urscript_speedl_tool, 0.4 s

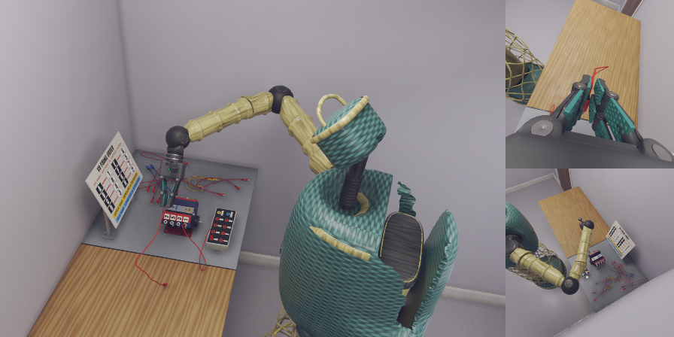R -211 1133 1125, -11 77 -63, -99 -2 15, 9. Base. Camera 1534, 5 65 76, 100 -8 0

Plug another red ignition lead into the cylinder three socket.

speedl(in_tool([-0.264, -0.025, 0.064, 0.00, 0.06, 0.00]), a=5)
rq_move(255)
set_base([0.000, 0.000, 0.000])
